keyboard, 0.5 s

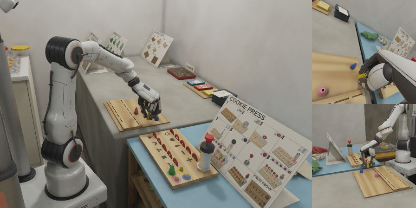R -3 638 1178, 0 100 0, 99 0 -16, 11, tips 21 49 176, 34 81 178, 9 82 178, -14 59 80, -31 59 72. Base. Camera 1520, 2 44 90, 100 -6 0

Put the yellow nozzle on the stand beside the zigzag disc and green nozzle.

> d4 r17 s9 x11 ring -1 2 -1
